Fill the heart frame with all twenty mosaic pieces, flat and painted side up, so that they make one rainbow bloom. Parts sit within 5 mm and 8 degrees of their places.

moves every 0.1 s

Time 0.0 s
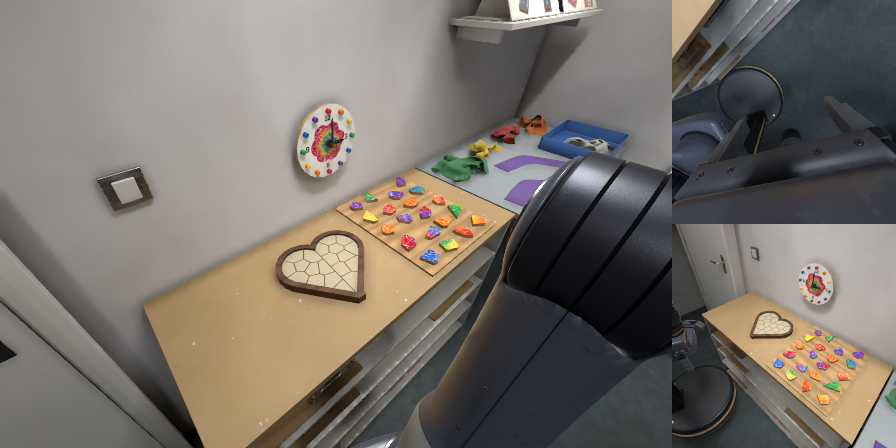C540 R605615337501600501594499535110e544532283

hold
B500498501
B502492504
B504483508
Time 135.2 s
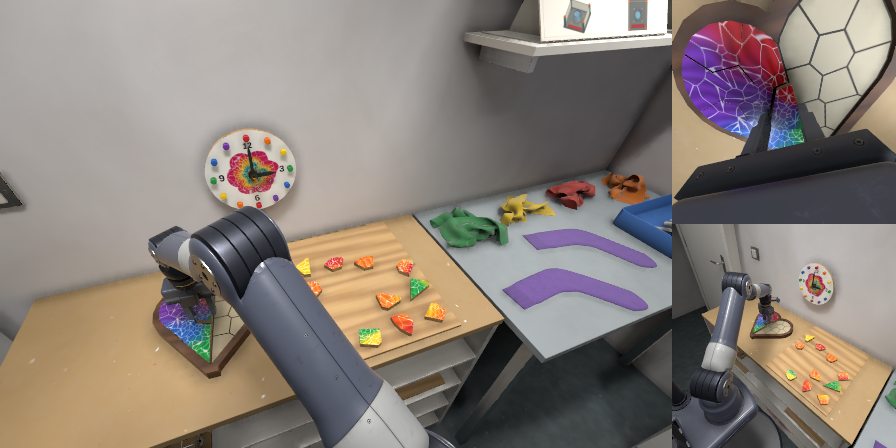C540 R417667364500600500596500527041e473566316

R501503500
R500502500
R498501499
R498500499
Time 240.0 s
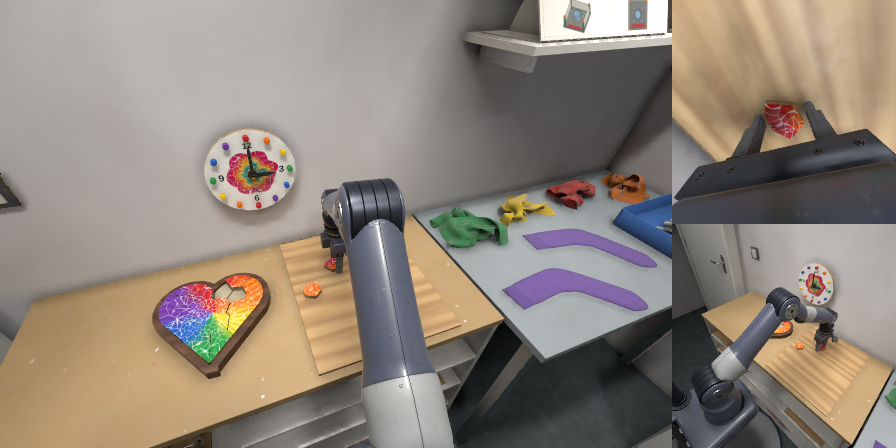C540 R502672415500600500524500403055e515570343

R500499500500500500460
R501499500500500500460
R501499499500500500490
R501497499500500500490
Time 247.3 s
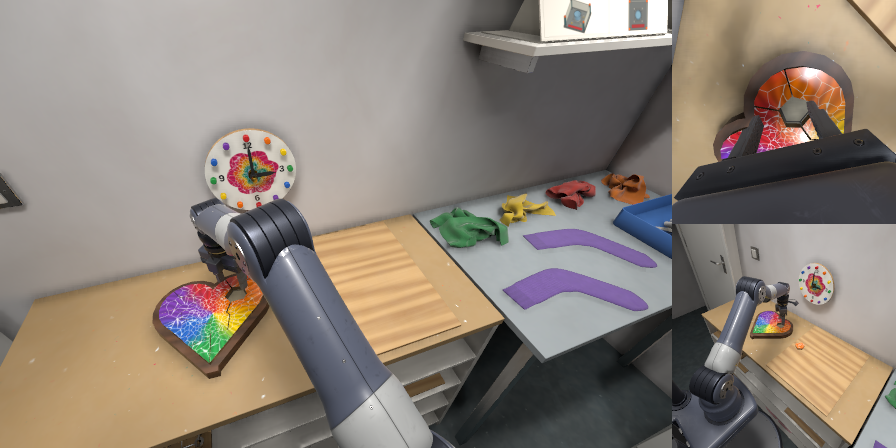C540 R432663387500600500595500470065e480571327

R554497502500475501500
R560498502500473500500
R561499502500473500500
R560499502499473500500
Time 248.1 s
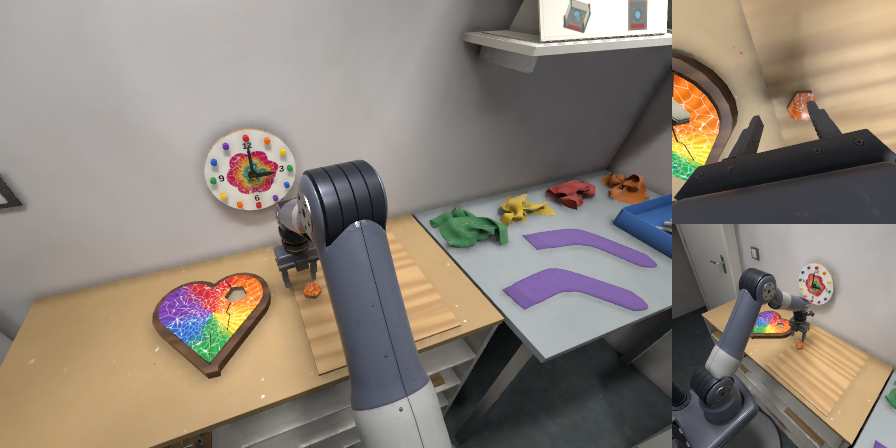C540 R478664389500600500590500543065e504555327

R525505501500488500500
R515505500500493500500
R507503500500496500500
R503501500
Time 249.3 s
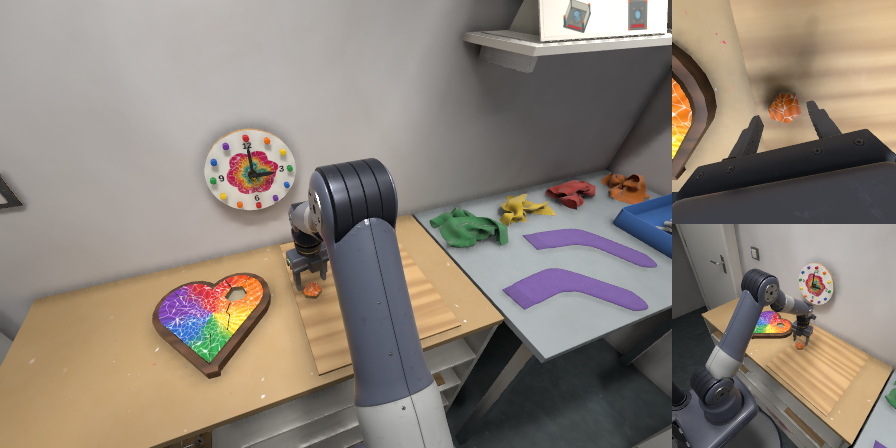C540 R484666390500600500586500552065e507555328

hold
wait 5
R501501499
R500504499
R500506500500501500500
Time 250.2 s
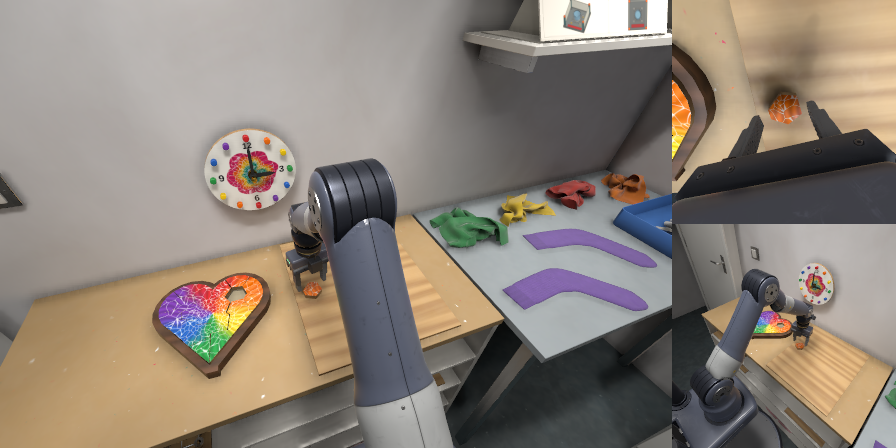C540 R484666390500600500586500552065e507555328

R500507500
R501508499
R501508499
R501507499
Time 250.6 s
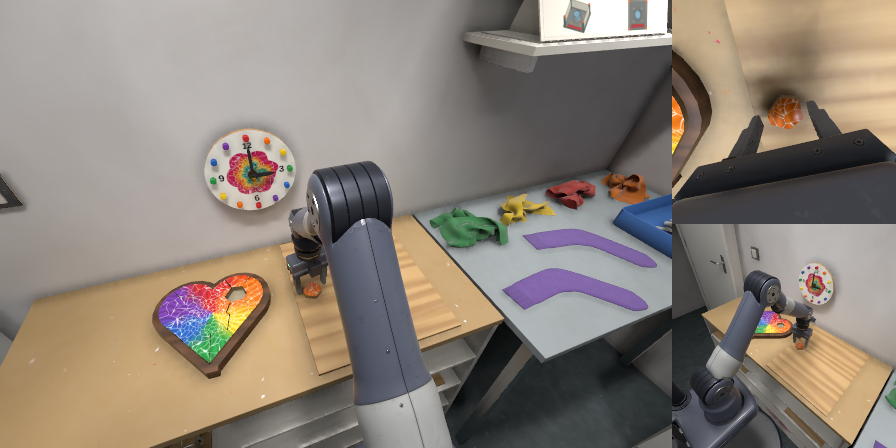C540 R484670390500600500586500551065e506557330

R501504500
R501502499
hold
R500499499
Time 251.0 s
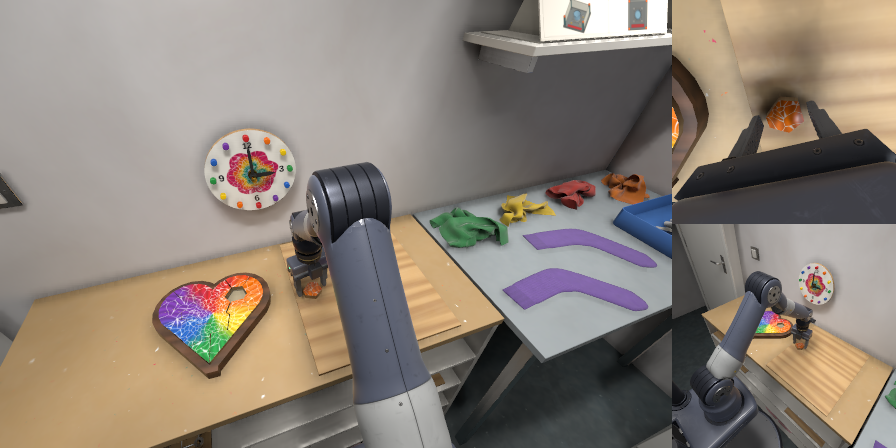C540 R484672390500600500586500551065e506557330

R500499500500500500460
R500499500500500500460
R501499499500500500460
R501499499500500500460
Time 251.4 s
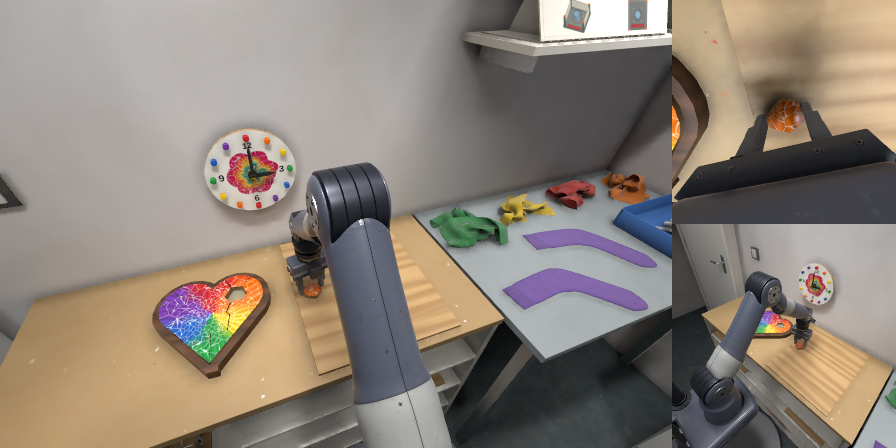C540 R484672390500600500586500551049e506558330

R501499499501500500490
R501499499501500500490
R500499499500500500490
R500498500
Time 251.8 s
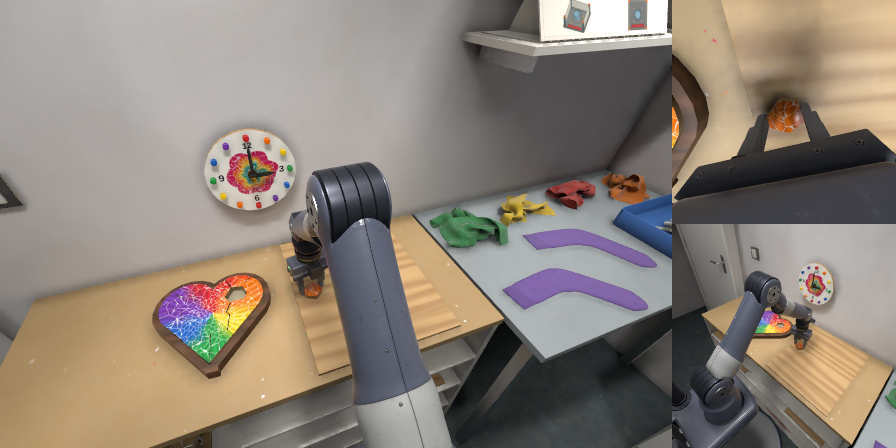C540 R484672390500600500586500551048e506557330

R501496500
R501491500
R501487499
R500486499
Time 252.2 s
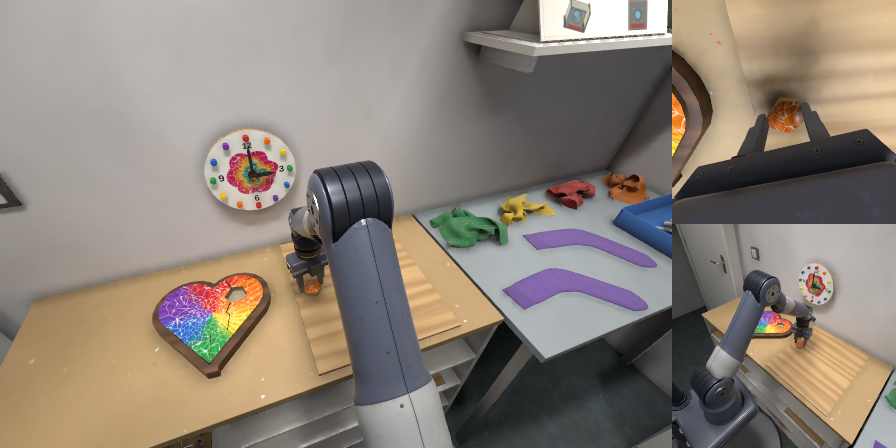C540 R484668390500600500586500551048e506556329

R500488499
R501490500
R501494500
hold
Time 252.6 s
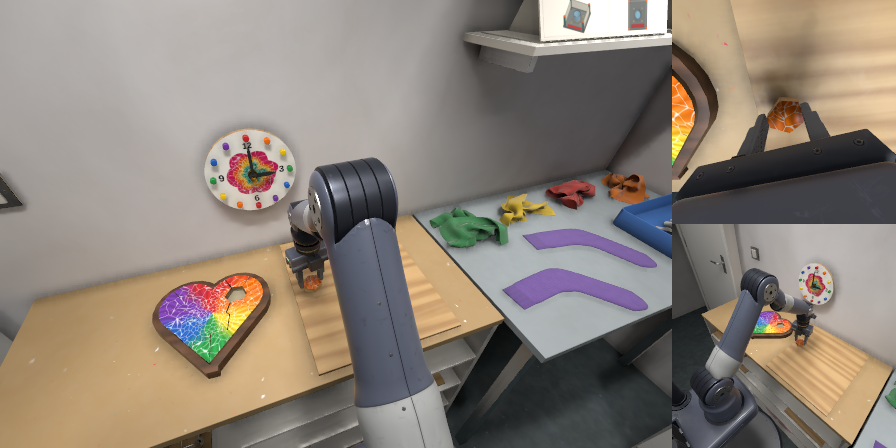C540 R484664390500600500586500551048e507554327

hold
hold
R499497498500497500500
R495495498500493500500
R489493498500486500500
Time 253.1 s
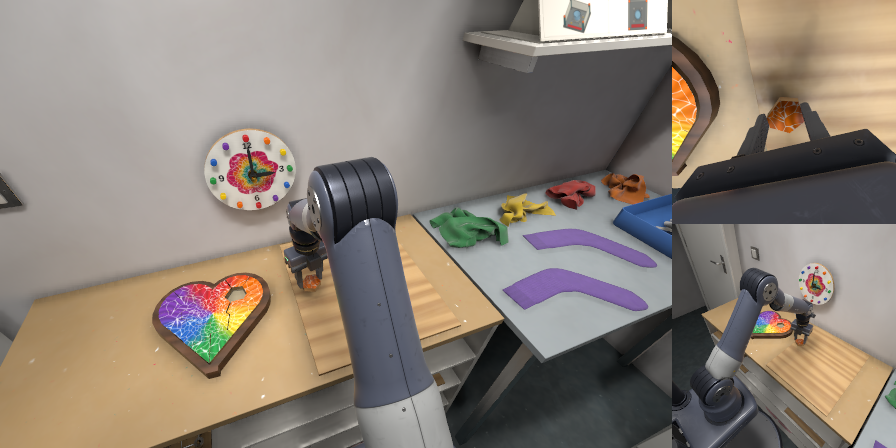C540 R483663389500600500583500555048e506554327

R483491497500478500500
R478492496500471500500
R474495495500466500500
R471498494500463501500
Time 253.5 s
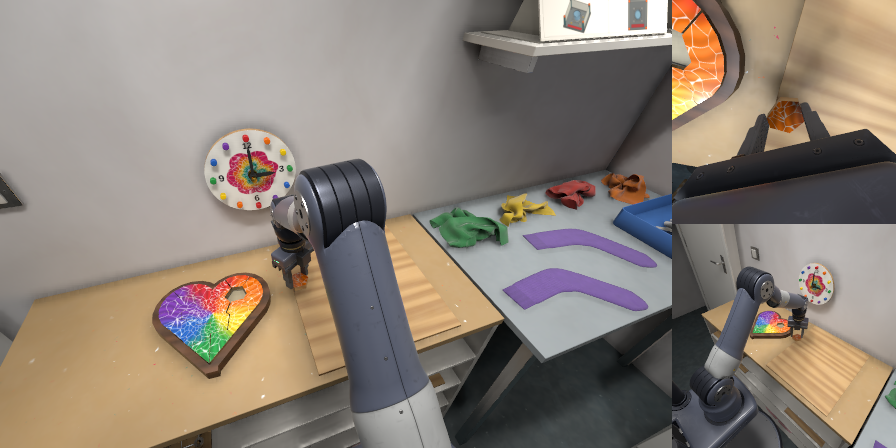C540 R473661388501600500553500585048e502554325

R471499495500462501500
R471500495500462500500
R471500495500463500500
R471499494500462501500
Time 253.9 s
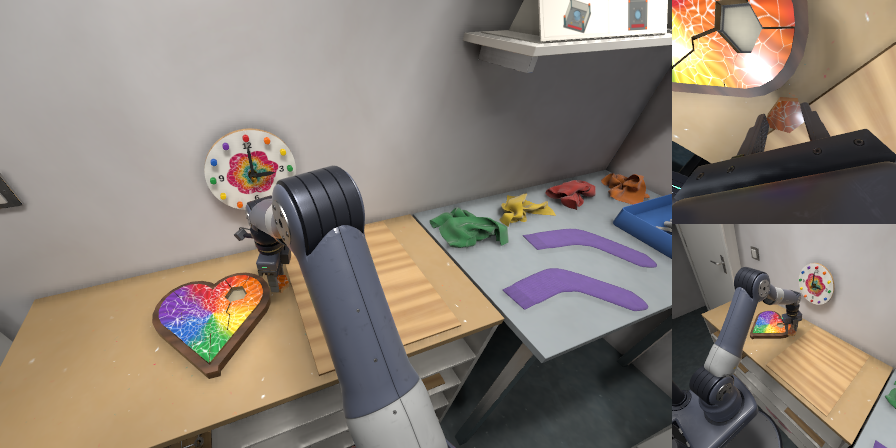C540 R460661386501600500499500600048e496557324

R471499494499462501500
R471499495500463500500
R471500495500463500500
R472500494500462501500
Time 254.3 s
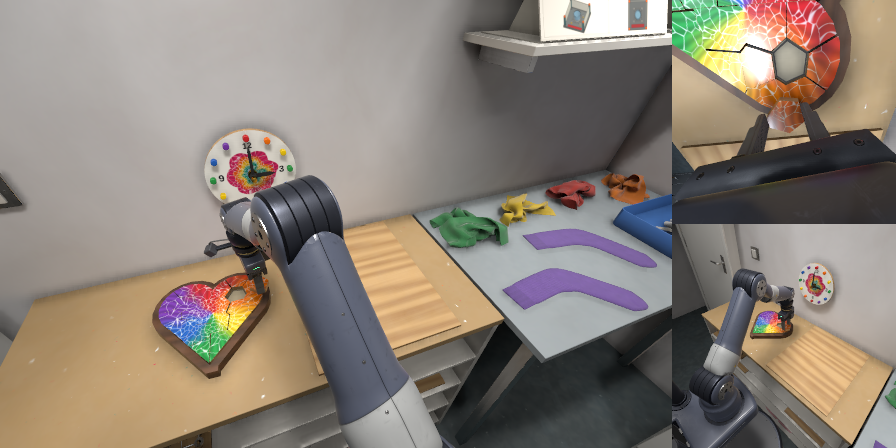C540 R448661384501600500450500587048e489560324

R475499495500464501500
R478501496500468500500
R481503496500473500500
R485504497500478501500
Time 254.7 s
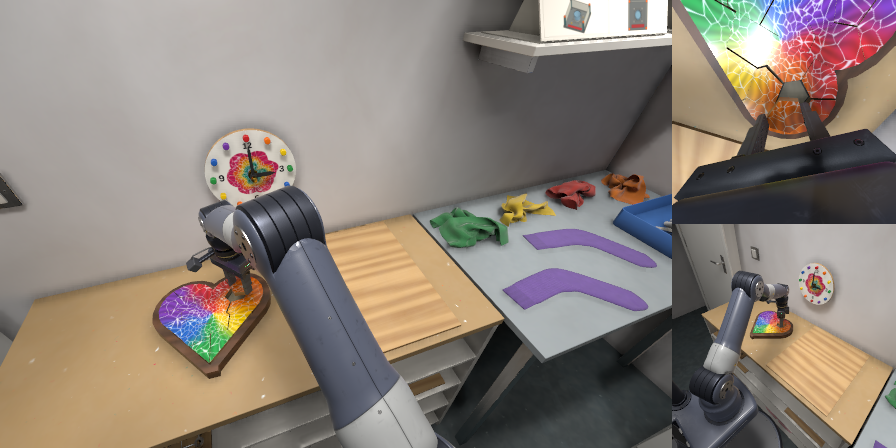C540 R436662381501600500411501546048e483564324

R489505498500484501500
R494504498500490500500
R498502498500495500500
hold
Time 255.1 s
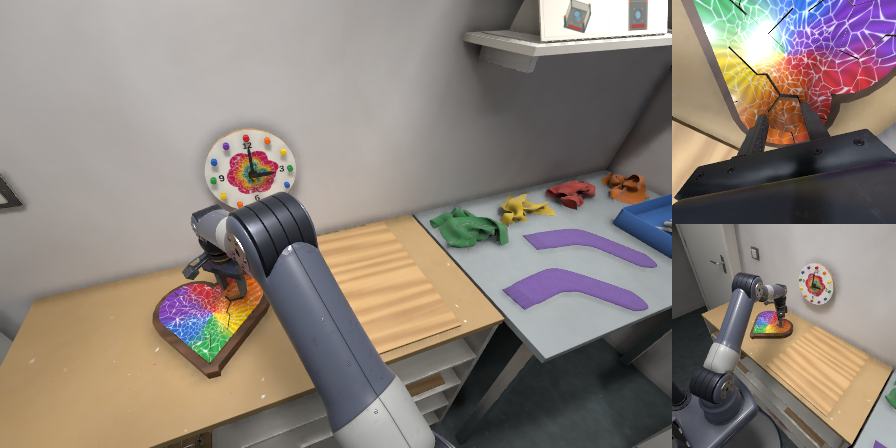C540 R432664381500600500405500530048e481566324

R501499500
R501499500
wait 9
R502499499
R502500499
R502502500
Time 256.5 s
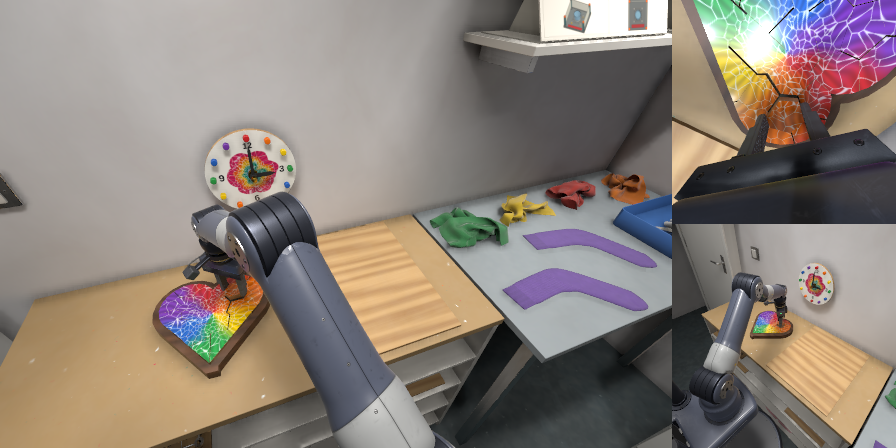C540 R433664381500600500405500530048e481566324

R501504500
R501505499
R501506499
R501505499
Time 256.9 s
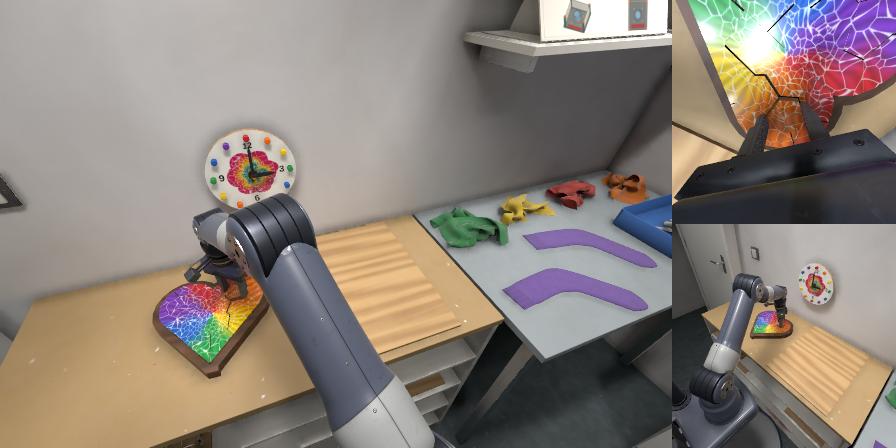C540 R433666381500600500405500530048e481567325

R501504500
hold
R502500500
hold
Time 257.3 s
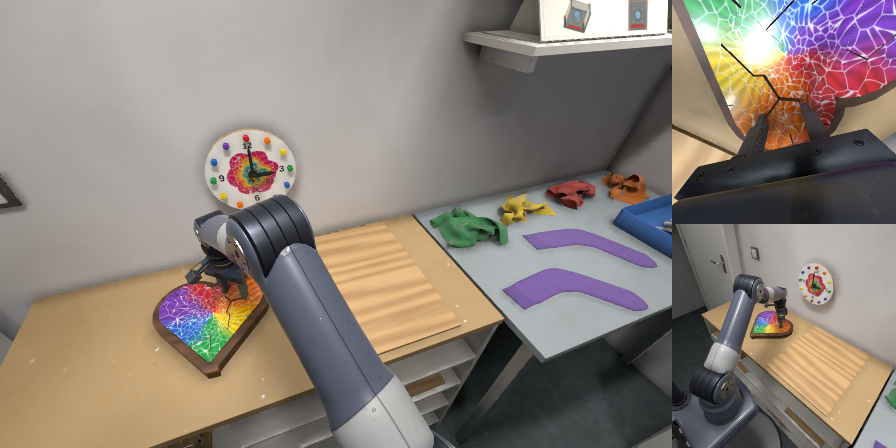C540 R433668381500600500405500530048e480568325

hold
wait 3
R501499499500500500510
R501499499500500500507
hold
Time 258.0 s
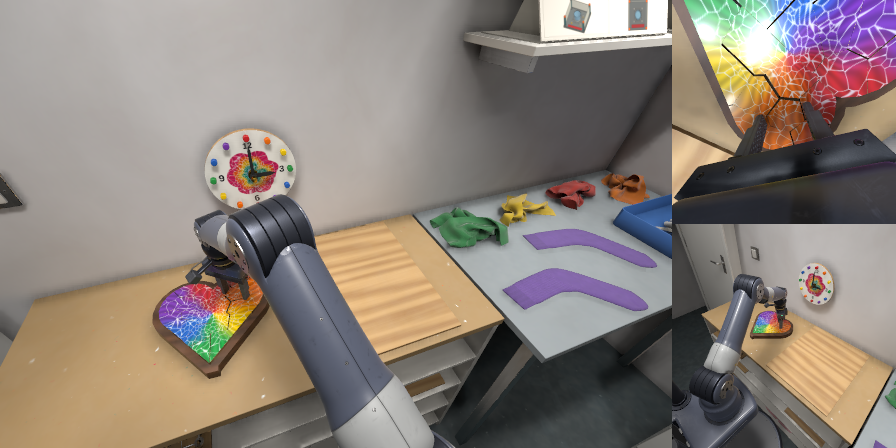C540 R433668381500600500405500530055e480568325

hold
R501498500
R501497500
R501494499
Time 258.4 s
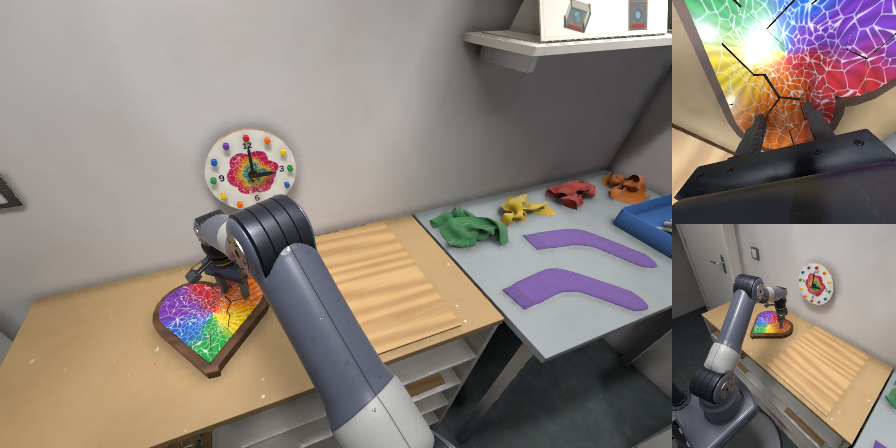C540 R433667381500600500405500530055e481568325

R501489499
R501483498500502500500
R501477496500506500500
R502470493500514500540
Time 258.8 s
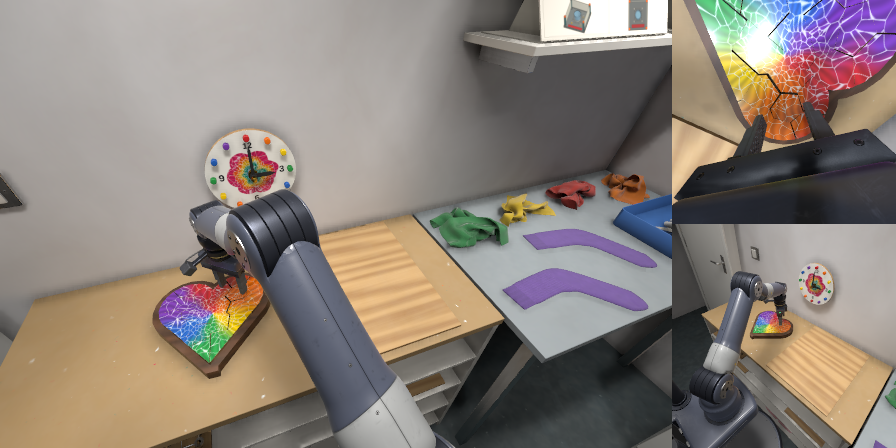C540 R433659380500600500407500537056e482564323

R503466488500523500540
R503463485500530500540
R502461482500535500540
R503461480500538500500
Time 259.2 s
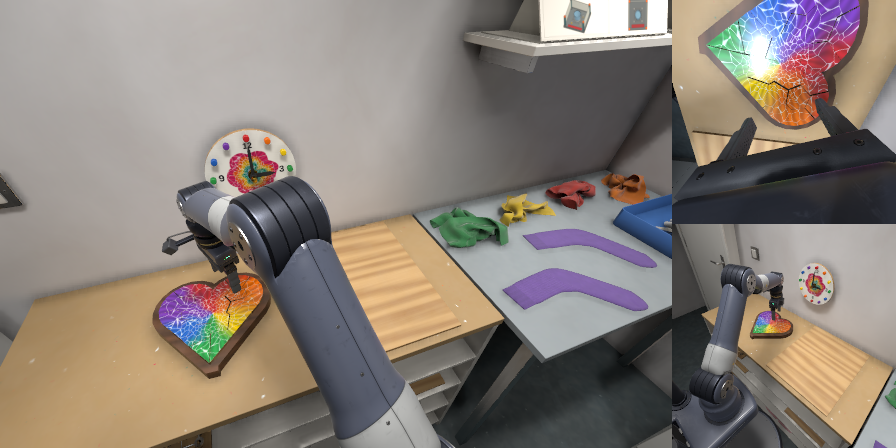C540 R433645374500600500429500570087e486556316

R504463480500539500500
R503466481500539500500
R503470480500539499500
R504476481500538499500
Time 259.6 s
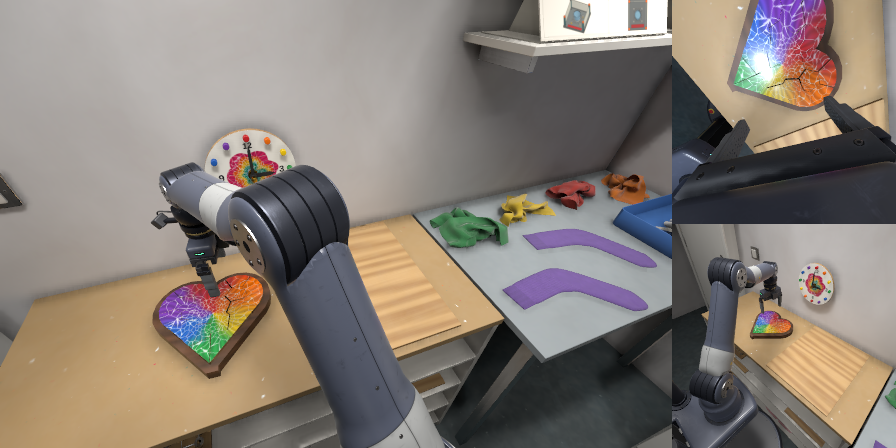C540 R435629365500600500488500599109e491548308

R504481482500538500500
R503488483500535500500
R502493485500530500500
R503497488500525500500
